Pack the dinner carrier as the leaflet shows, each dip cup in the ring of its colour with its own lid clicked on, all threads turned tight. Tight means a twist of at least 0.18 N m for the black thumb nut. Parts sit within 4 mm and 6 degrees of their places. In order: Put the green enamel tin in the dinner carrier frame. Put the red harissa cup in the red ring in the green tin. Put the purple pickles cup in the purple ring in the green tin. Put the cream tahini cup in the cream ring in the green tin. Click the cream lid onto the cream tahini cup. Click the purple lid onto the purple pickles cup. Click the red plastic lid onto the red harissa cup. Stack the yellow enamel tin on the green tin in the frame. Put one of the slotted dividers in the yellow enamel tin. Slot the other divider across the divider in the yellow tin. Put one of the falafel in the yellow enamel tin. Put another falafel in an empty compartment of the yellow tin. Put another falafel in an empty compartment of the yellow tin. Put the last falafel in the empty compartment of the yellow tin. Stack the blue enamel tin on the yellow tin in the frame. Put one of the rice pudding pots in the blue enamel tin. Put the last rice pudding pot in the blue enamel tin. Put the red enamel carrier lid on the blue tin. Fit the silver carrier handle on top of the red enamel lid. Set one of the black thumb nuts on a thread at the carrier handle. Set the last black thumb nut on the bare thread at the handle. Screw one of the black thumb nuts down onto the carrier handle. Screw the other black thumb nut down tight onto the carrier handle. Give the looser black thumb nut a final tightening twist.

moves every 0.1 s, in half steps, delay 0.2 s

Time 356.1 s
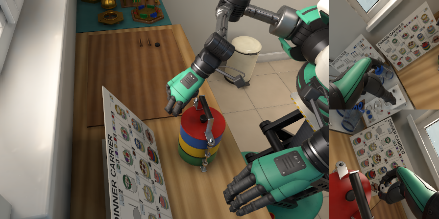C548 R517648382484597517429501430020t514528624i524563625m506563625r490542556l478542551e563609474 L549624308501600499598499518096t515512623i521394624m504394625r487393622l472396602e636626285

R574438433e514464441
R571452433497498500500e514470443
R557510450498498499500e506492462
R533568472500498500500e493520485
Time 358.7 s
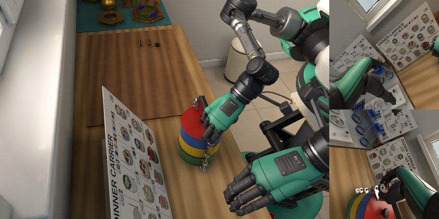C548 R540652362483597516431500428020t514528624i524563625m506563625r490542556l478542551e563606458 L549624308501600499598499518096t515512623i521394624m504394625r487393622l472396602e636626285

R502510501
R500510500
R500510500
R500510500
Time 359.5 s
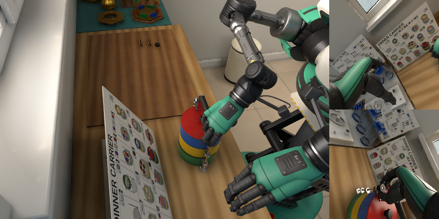C548 R540655362483597516431500428020t514528624i524562625m506563625r490542556l478542551e563607458 L550624308501600499598499518096t515512623i521394624m504394625r487393622l472396602e636626285

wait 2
Rt501508498i499494498m500498499
Rt500503500i500498500m500499500
Rt500499500i500501500m500501500
Rt500499500i500502500
Rt500498500i500502500m500502500
R500496500t500498500i500503500m500503500
R500474500t500495500i500506500m500506500r500499501l500499501
R500446500t501496500i500506500m500506500r500499502l500500503
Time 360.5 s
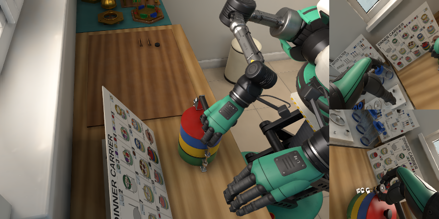C548 R540655361483597516431500428023t514526625i524564625m507564625r490543556l478542551e563607458 L549624308501600499598499518096t515512623i521394624m504394625r487393622l472396602e636626285

R502416501t501498500r500498506l500499504
R501400506500502500500i500502500r500499504e517456497
R494402528500510500500m499501500l501498505
R487422555498518499500r500498503l501498503
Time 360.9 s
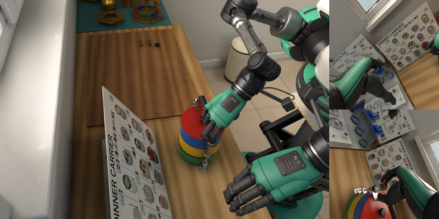C548 R540646361483597516431500428034t514522625i524570625m507571625r490541558l478541554e564604458 L549624308501600499598499518096t515512623i521394624m504394625r487393622l472396602e636626285

R478466583497528498500r500498503l501499503
R474504600496534499500r500499503l500500502
R470526607496538499500r500500502e502506581
R472532606497538498500
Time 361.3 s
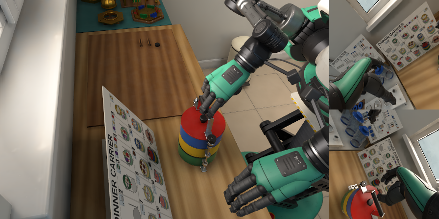C548 R538631368485597517425500433034t515522625i524571625m506571625r490540562l479539558e566598464 L550624308501600500598499518096t515512623i521394624m504394625r487393622l472396602e636626285

R473532607497538498500r500501501
R474532605497538498500r500501501
R473530607497538498500
R472532606497538498500e517516565
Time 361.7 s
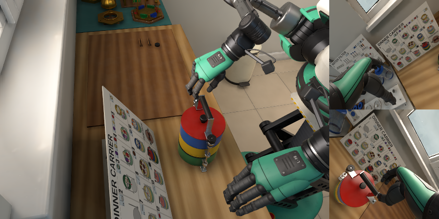C548 R532637392491598517409499458034t515522625i524571625m506571625r490539565l478539559e567600480 L549624308501600500598499518096t515512623i521394624m504394625r487393622l472396602e636626285

R473532607497538498500e521516565
R473530607497538498500e526516566
R473532607498536499500
R473532607498536499500
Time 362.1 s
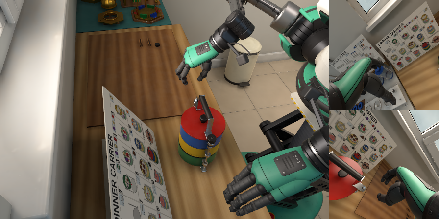C548 R526643413496599515401499483034t515522625i524571625m506571625r490540566l478539559e570604495 L549624308501600500598499518096t515512623i521394624m504394625r487393622l472396602e636626285

R473532607498538499500
R473530607497538500500
R474530605497538500500e532522548
R474530605497538500500e532520544
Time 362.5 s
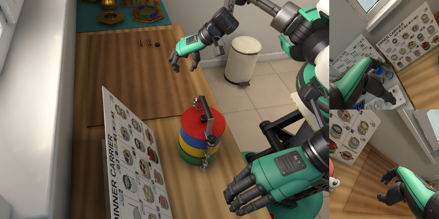C548 R521650435501599514400500509034t515522625i524571625m506571625r490540566l478539559e575610507 L549624308501600500598499518096t515512623i521394624m504394625r487393622l472396602e636626285

R473530607497538500500e532520541
R473534607497536500500e530524537
R473530607497536500500e531520533
R473532607497538500500
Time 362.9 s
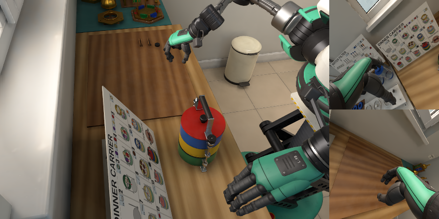C548 R515656456504599510406501534034t515522625i524571625m506571625r490540566l478539559e582615516 L549624308501600500598499518096t515512623i521394624m504394625r487393622l472396602e636626285

R473530607498538503500
R474532605498538503500
R474530605498538503500
R474530605499538502500
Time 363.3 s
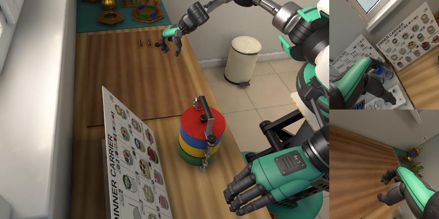C548 R510661475506600507416501554034t515522625i524571625m506571625r490540566l478539559e587619522 L549624308501600500598499518096t515512623i521394624m504394625r487393622l472396602e636626285

R475532608500536503500e508508509
R473532607499536504500e506504505
R473530607499538504500
R474528605498538503500
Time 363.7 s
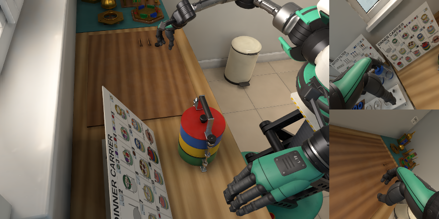C548 R504669498506600503435501576034t515522625i524571625m506571625r490540566l478539559e590622525 L549624308501600499598499518096t515512623i521394624m504394625r487393622l472396602e636626285

R476532607498538503500
R474532605499536504500
R474532605499536504500
R476532599499534504500
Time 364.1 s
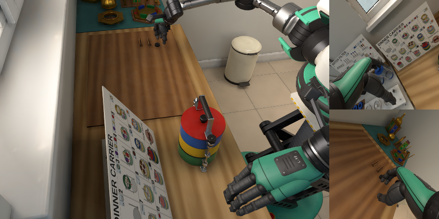C548 R499675520504600500457502590034t515522625i524571625m506571625r490540566l478539559e590624524 L549624308501600499598499518096t515512623i521394624m504394625r487393622l472396602e636626285

R483538570500526503500
R489544534500514503500e482508484
R496532509
hold
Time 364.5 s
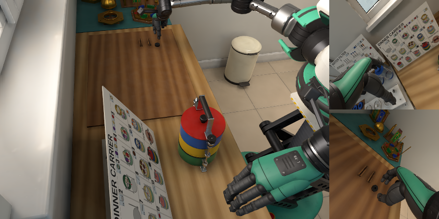C548 R494682539502600498479502598034t515522625i524571625m506572625r490540566l478539559e585626521 L549624308501600499598499518096t515512623i521394624m504394625r487393622l472396602e636626285

hold
hold
R500500500
hold
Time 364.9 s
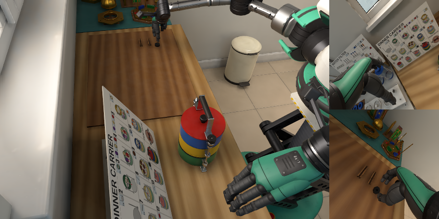C548 R493686540501600498481502598034t515522625i524571625m506572625r490540566l478539559e584627520 L549624308501600499598499518096t515512623i521394624m504394625r487393622l472396602e636626285

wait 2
R502514497502500501500t500497500i500503500m500503500
R504528495502500504500
R504538498
R503536500
R500530500
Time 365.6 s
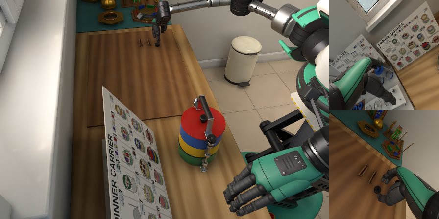C548 R494688540501600499481501598037t515521625i524572625m506573625r490540566l478539559e584627520 L549624308501600499598499518096t515512623i521394624m504394625r487393622l472396602e636626285

R500524500
R500514500
hold
hold
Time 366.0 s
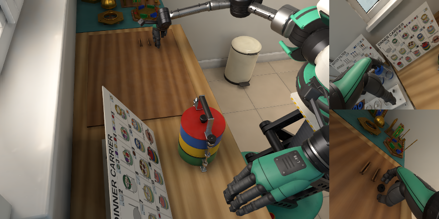C548 R494695540500600499481501598040t514519625i524574625m506574625r490540566l478539559e584629520 L549624308501600499598499518096t515512623i521394624m504394625r487393622l472396602e636626285

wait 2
R500498500t501504500i500497500m500498500
Rt501507500i500495500m500495500
Ri500495500
Rt500505500i500495500m500495500
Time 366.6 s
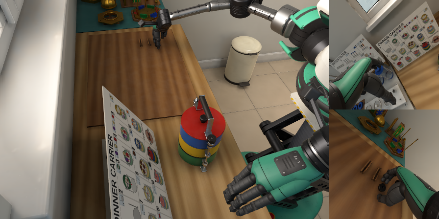C548 R494696540500600499481501598037t515521625i524573625m506573625r490540566l478539559e584630520 L549624308501600499598499518096t515512623i521394624m504394625r487393622l472396602e636626285

Rt500505500i500495500m500495500
Ri500495500
Rt500505500i500495500m500495500
Rt499500500i500499500m500495500
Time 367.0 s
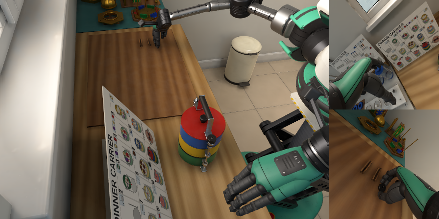C548 R494696540500600499481501598025t515527625i524567625m506568625r490540566l478539559e584630520 L549624308501600499598499518096t515512623i521394624m504394625r487393622l472396602e636626285

hold
Rt500507498i499496499m500499499
Rt501514496i499494498m500498498r500500498l501500498
Rt501511497i499495499m500499499r500500497
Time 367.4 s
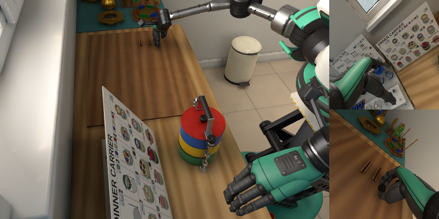C548 R494696540500600499481501598022t515527625i524565626m506564626r490540566l478539559e584630520 L549624308501600499598499518096t515512623i521394624m504394625r487393622l472396602e636626285

Rt501511498i499495499m500496499l501501497
Rt502511497i499494498m500495498r500500497
Ri499493498r500500497l501500498
Rl500500498
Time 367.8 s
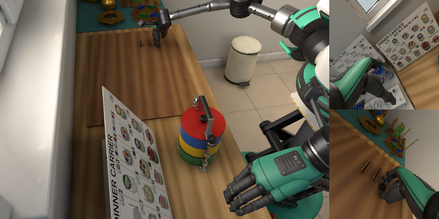C548 R494696540500600499481501598020t515530624i524565626m506565625r490540563l479540557e584630520 L549624308501600499598499518096t515512623i521394624m504394625r487393622l472396602e636626285

Rr500500497l500500498
Rt501512497i499493498l500500498
R501484498r500501497l500501498
R501460498l500501498
R505440479499494502500i499492498l500501498
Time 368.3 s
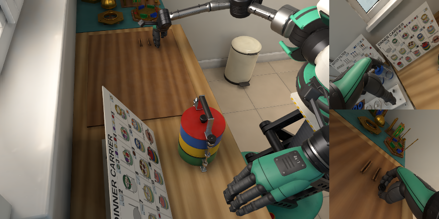C548 R494696540500600499481501598019t515530624i524564625m506564625r490540559l479540554e584630520 L549624308501600499598499518096t515512623i521394624m504394625r487393622l472396602e636626285

R516438445499482502500t501513496r499501499
R524446413500472500500m500495498l500501499e537478527
R529456397500466500500t502515496m500494498r499501499
R531466391500464500500r500501499
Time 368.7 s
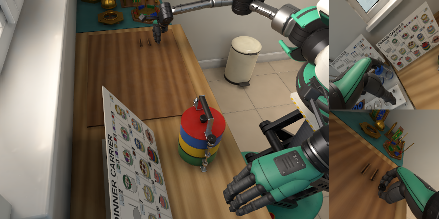C548 R495687535499600499476501597019t515530624i524564625m506564625r490541557l478541552e587627523 L549624308501600499598499518096t515512623i521394624m504394625r487393622l472396602e636626285

R530470388500464500500i498491498r500502499
R530470388501464498500t502514496
R531468387498464499500
R531470387498462499500
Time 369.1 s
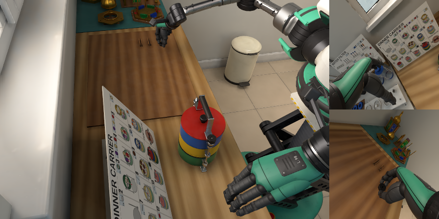C548 R501679514498600500454500589019t515531624i524564626m506564625r490542556l478542551e593625527 L549624308501600500598499518096t515512623i521394624m504394625r487393622l472396602e636626285

R530470388498462499500e495486496
R530470388498462499500e490482493
R530468388500464500500
R530470388500464500500
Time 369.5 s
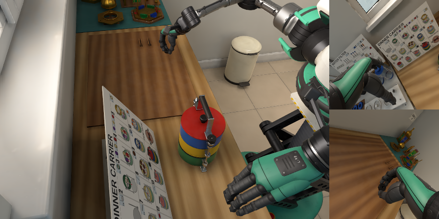C548 R507674495499600500435500576019t515530624i524564626m506564625r490543556l478542551e593624527 L549624308501600499598499518096t515512623i521394624m504394625r487393622l472396602e636626285

R530468388500464500500
R529468390498464499500
R532470389498464499500e469478472
R529470390500464500500e468472469
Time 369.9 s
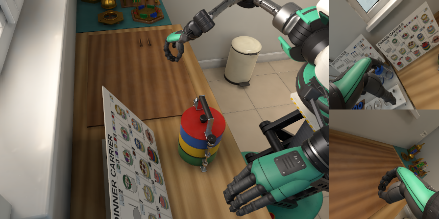C548 R514667470499600500417499555019t515530624i524564626m506564625r490543556l478542551e589621524 L549624308501600499598499518096t515512623i521394624m504394625r487393622l472396602e636626285

R529468390500464500500
R530468388500464500500
R530470388500464500500
R530470388500462500500
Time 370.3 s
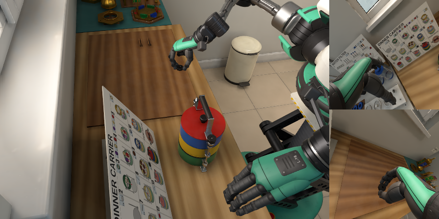C548 R520660448499600500406499533019t515530624i524564626m506564625r490543556l478542551e583616517 L549624308501600499598499518096t515512623i521394624m504394625r487393622l472396602e636626285

R529468390498462499500e468474446
R531468391498464499500e468470442
R531468391499464502500e469474437
R528472401499468502500e473482443
